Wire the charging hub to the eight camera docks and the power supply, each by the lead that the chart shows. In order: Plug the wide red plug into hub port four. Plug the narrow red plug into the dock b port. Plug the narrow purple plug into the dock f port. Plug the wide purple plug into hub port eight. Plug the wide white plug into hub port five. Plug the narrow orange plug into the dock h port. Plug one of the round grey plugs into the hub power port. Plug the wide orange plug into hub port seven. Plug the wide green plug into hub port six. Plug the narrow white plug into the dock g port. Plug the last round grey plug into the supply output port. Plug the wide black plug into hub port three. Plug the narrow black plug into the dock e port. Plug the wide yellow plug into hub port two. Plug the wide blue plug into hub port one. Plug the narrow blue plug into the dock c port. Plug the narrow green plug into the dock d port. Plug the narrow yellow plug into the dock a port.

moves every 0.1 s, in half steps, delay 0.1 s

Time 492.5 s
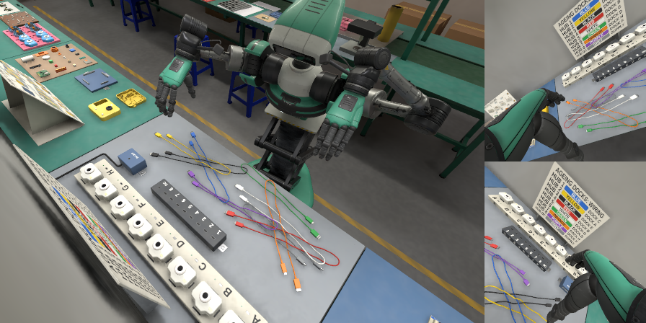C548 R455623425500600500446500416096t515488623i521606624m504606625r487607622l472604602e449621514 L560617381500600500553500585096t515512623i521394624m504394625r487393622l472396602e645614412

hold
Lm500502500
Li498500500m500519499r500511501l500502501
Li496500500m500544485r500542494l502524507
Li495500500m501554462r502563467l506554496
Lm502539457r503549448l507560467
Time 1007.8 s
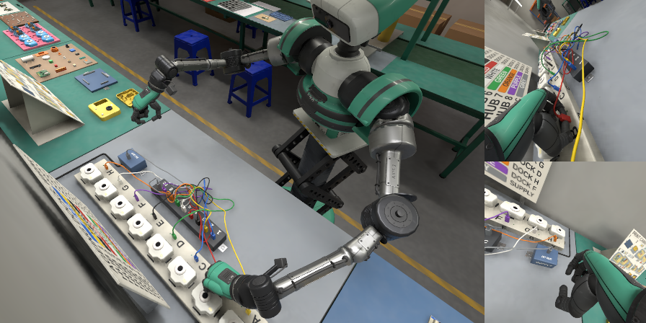C548 R418660443500600500412500453011t517528606i518566607m507544574r490540566l479539560e494634515 L492690308482598494573509432003t517466606i518442608m506455562r490458556l478458551e589626328

L498496498t500503501i500498500
L497494495t500504500i499496500
L493486492t500506500i498491499m500501505r500500503l500501503
L491470492t500504500i499493499m500502507r500501504
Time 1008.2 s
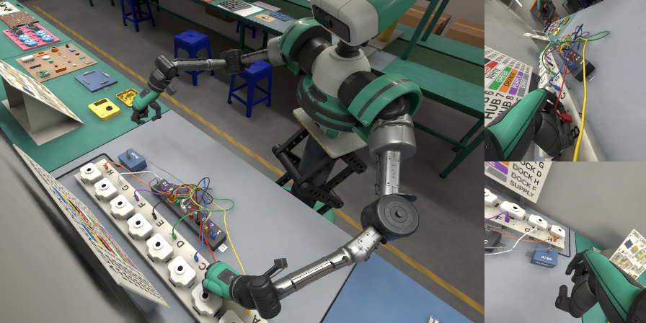C548 R418660443500600500412500453011t517528606i517566607m507544574r490540566l479539560e494634515 L492689308481598494573509432009t517470606i518438608m506455562r490458556l478458551e589626328

L490454490m500501508r500501507l501502506
L493436494500498500500m500500506l500501503
L495424503500494500500m500500504r500501504
L503416523503482497500t501500500m500500503r500500502l500500502
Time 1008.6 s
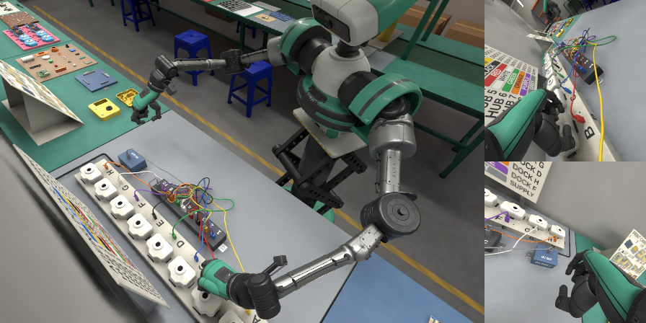C548 R418660443500600500412500453011t517528606i518566607m507544574r490540566l479539560e494634515 L490679306481598494573510433014t517473606i517432608m506456572r490459564l478460556e588623327

L511420545503470495500i500501500r500500502
L520434570506456493500
L524454587508448491500l501500502e574460489
L527474596510444492500e563464493
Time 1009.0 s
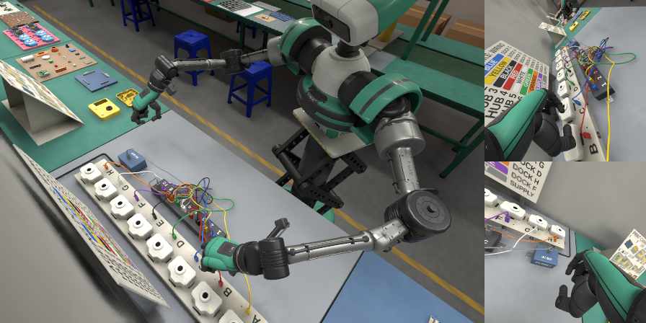C548 R418660443500600500412500453011t517528606i517566607m507544574r490540566l479539560e494634515 L493664319488599493589508456014t517474606i517433608m506457574r490460566l478461558e602615324

L526486598510442492500
L526498598510442492500
L525496595510442492500
L522498587510448492500
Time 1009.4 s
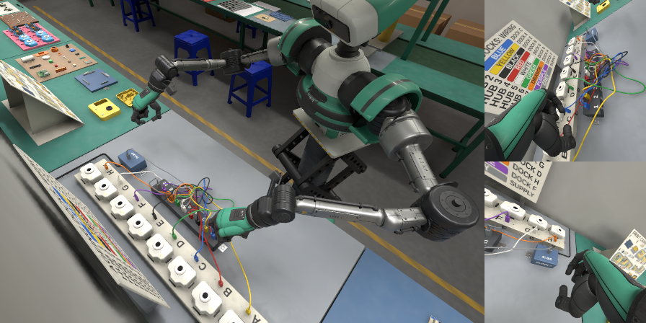C548 R418660443500600500412500453011t517528606i517566607m507544574r490540566l479539560e494634515 L498662336494600495599505489014t518474606i517433608m506457574r490460566l479461559e608611323

L521498574508454493500
L515498554505466495500
L509498537505476497500
L504500519
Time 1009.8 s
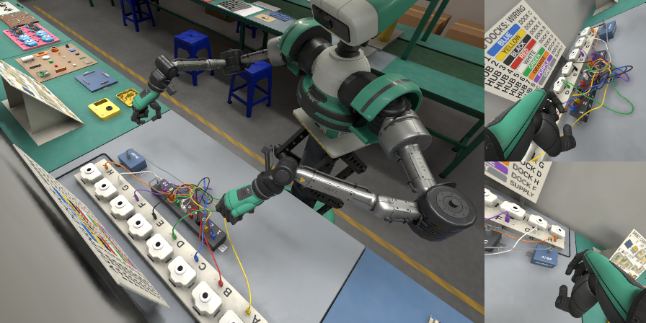C548 R418660443500600500412500453011t517528606i517566607m507544574r490540566l479539560e494634515 L502662350499600499599501517014t518474606i517433608m506457574r490460566l479461559e607612323

hold
L502500500500498500500
hold
hold
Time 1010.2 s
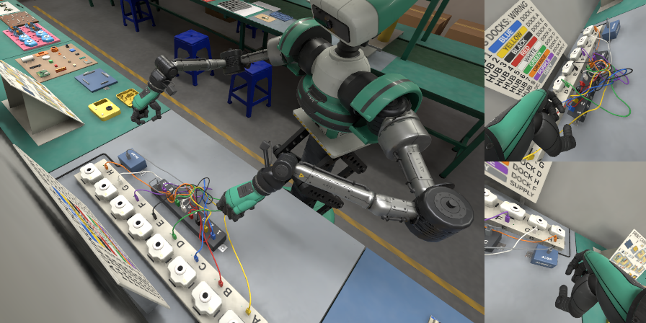C548 R418660443500600500412500453011t517528606i518566607m507544574r490540566l479539560e494634515 L503662351499600500598501521014t518474606i517433608m506457574r490460566l479461559e606612323

hold
B501498502
B503490509
B507479521
B511467533
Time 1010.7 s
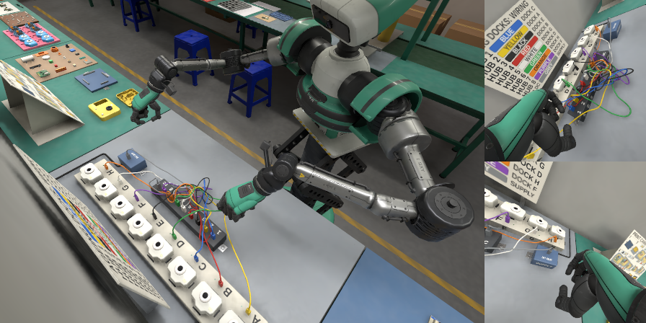C548 R417660442500600501412500452011t517528606i517566607m507544574r490540566l479539560e493634516 L503662351499600500598501522014t518474606i517433608m506457574r490460566l479461559e606612325

B515458544
B518449553
B521442561
L498500500 B523437566
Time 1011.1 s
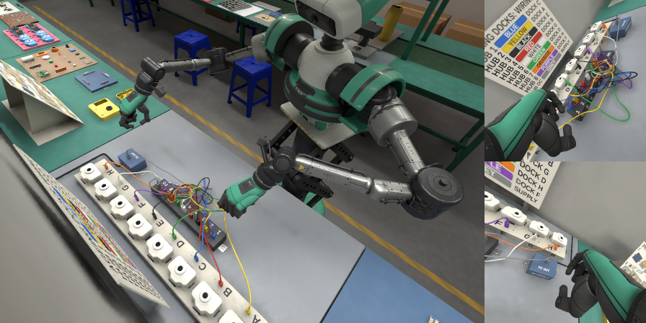C548 R407660435500600500418500442011t517528606i518566607m507544574r490540566l479539560e474634516 L503662354499600500594501533014t518474606i517433608m506457574r490460566l479461559e609612339

B524434569
B525432570
B525433570
B524436567
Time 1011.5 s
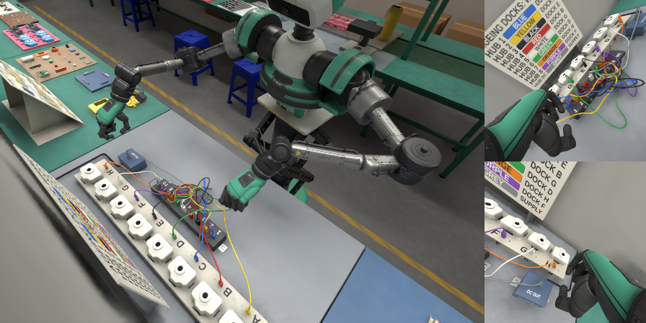C548 R392660419500600500432500426011t517528606i517566607m507544574r490540566l479539560e437634511 L502661360499600500585501552014t518474606i517433608m506457574r490460566l479461559e609612371

B521442561
B518448554
B515457545
B511467534
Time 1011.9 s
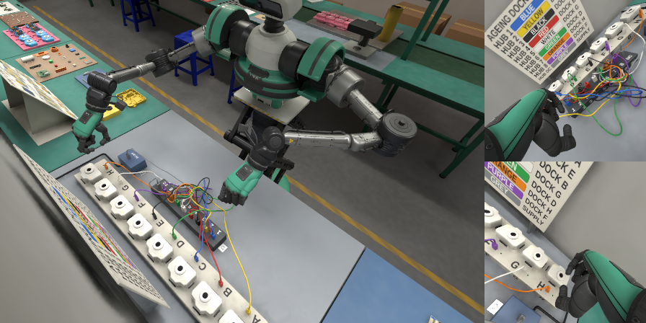C548 R383660405500600500444500417011t517528606i518566607m507544574r490540566l479539560e418634504 L501662363500600500577500564014t518474606i517433608m506457574r490460566l479461559e606612387

B507478522
B503489511
hold
hold
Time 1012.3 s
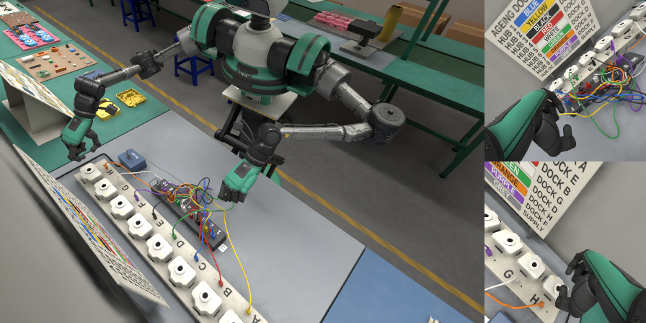C548 R379661398500600500450500413011t517528606i517566607m507544574r490540566l479539560e407634500 L500662365500600500572500570014t518474606i517433608m506457574r490460566l479461559e603612396

hold
hold
hold
R503500507500492500500t500497500i500502500
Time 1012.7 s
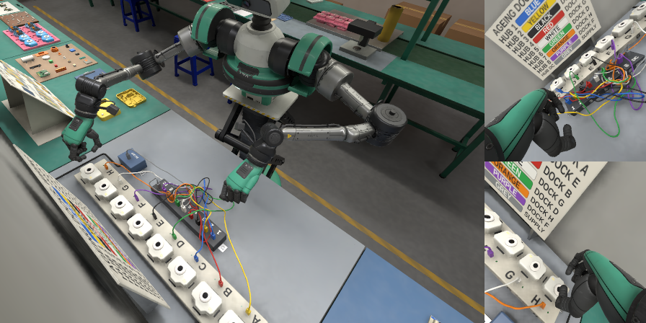C548 R380660398500600500450500413011t517528606i517566607m507544574r490540566l479539560e407634500 L501662365500600500572501570014t518474606i517433608m506457574r490460566l479461559e604612396

R510500512500482502500
R518504522497468503500
R524508532497456503500
R528510541497444505500
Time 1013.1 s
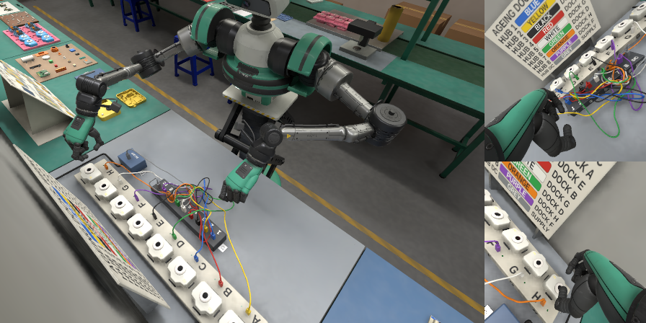C548 R383661401498600499464498407015t517526606i517568607m507544574r490540566l479539560e406635506 L501662365500600500572501569014t518474606i517433608m506457574r490460566l479461559e604612396

R530508543497438505500
R534508544497436505500
R534508544497436505500
R532510542497438505500
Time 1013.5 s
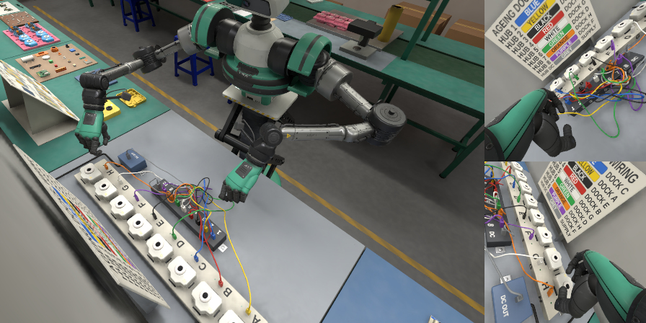C548 R389663409494600496505496400015t517526606i517568607m507544574r490540566l479539560e405635516 L501662365500600500572501569014t518474606i517433608m506457574r490460566l479461559e604612396

R527512536499442504500
R515516524501444504500
R501520506503446507500
R481528484505452507500
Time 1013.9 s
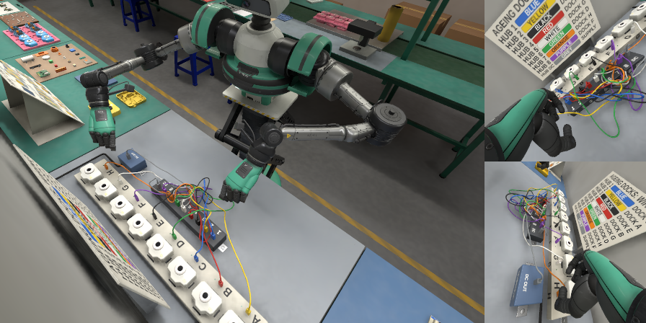C548 R393666415492599492544497410015t517526606i517568607m507544574r490540566l479539560e405635517 L501662365500600500572501569014t518474606i517433608m506457574r490460566l479461559e604612396

R468534467507458508500
R462534459506464509500
R464530460506468509500
R472522469504476509500
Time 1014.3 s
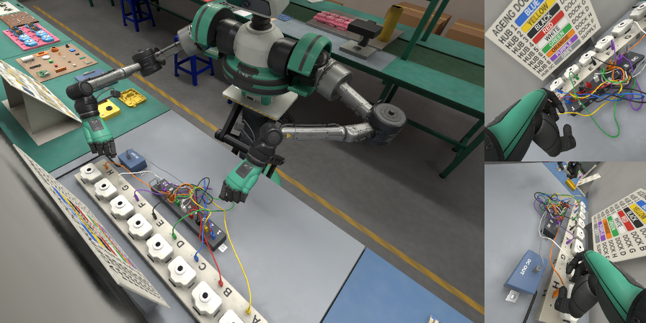C548 R387671410489599493565502424015t517526606i517568607m507544574r490540566l479539560e406635505 L501662365500600500572501569014t518474606i517433608m506457574r490460566l479461559e604612396

R482514480503484507500
R490506492501492504500
hold
R500500500
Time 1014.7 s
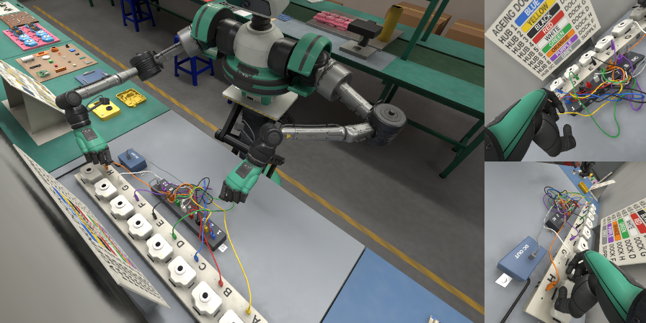C548 R383675405486599494574507433015t517526606i517568607m507544574r490540566l479539560e408632494 L501662365500600500572501569014t518474606i517433608m506457574r490460566l479461559e604612396

hold
hold
hold
R499512496505500505500
R499526494508500510500
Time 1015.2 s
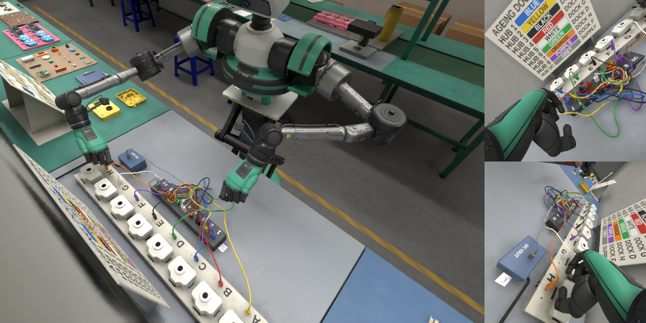C548 R383676405484599495574509434015t517526606i517568607m507544574r490540566l479539560e409632494 L501662365500600500572501569014t518474606i517433608m506457574r490460566l479461559e604612396

R500540492510500512500
R497542495510502512500
R498540502
R498530510
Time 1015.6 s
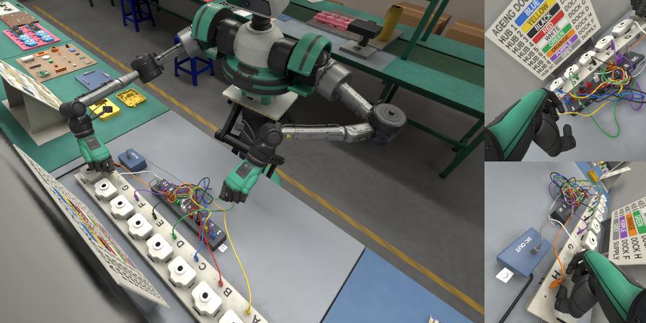C548 R382683404477597501573518434015t517526606i517568607m507544574r490540566l479539560e410633491 L501662365500600500572501569014t518474606i517433608m506457574r490460566l479461559e604612396

R499522512
R500512510
R499506506
R500502502
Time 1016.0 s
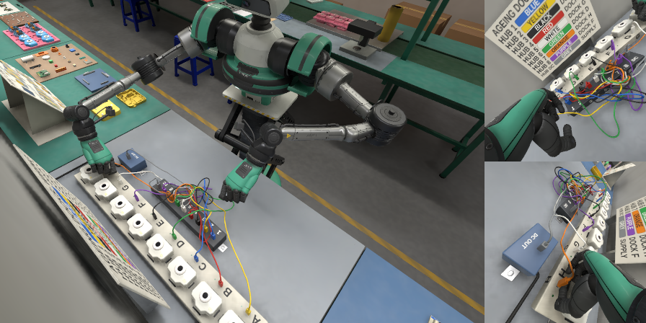C548 R382687406477597501573518434015t517526606i517568607m507544574r490540566l479539560e410635492 L501662365500600500572501569014t518474606i517433608m506457574r490460566l479461559e604612396

hold
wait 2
Rt500505500i500495500
hold
Ri500495500
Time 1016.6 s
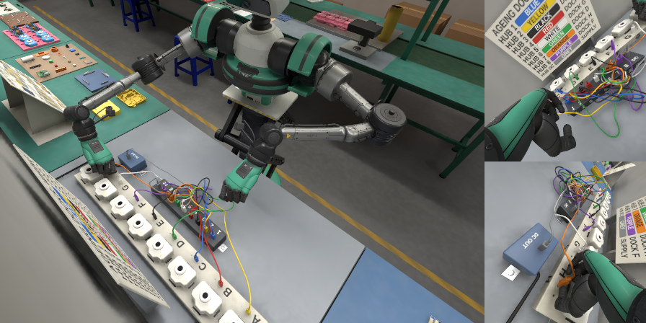C548 R382687406477597501573518434011t517528606i517565608m507544574r490540566l479539560e410635493 L501662365500600500572501569014t518474606i517433608m506457574r490460566l479461559e604612396

Rt500502500i500495500
Ri500495500
Ri500495500
Rt500497500i501495500
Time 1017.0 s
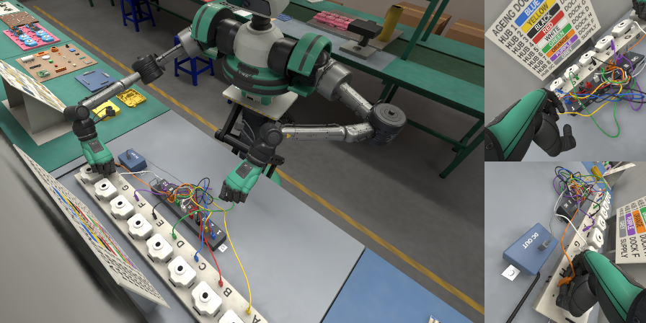C548 R382687406477597501573518434005t517531607i518559608m507544574r490540566l479539560e410635493 L501662365500600500572501569014t518474606i517433608m506457574r490460566l479461559e604612396

Ri501495500
Rt500501500i500499500
Rt501511496i501494495m500500499r500501499l500500499
Rt502519491i503487490m500500497r500500497l501500497
